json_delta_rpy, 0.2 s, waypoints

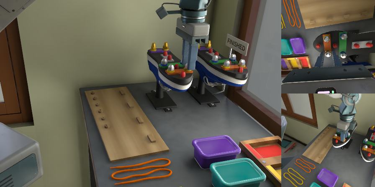R 610 -238 954, 1 -2 -100, 66 75 -1, 27. Base. Camera -107 -527 1229, 76 47 -44, 54 -84 3

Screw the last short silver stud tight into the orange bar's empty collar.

{"arm": {"position": {"x": -0.3, "y": 0.0, "z": 0.2}, "rotation": {"roll": -0.1, "pitch": 0.0, "yaw": -0.1}, "grip": 0.00}}
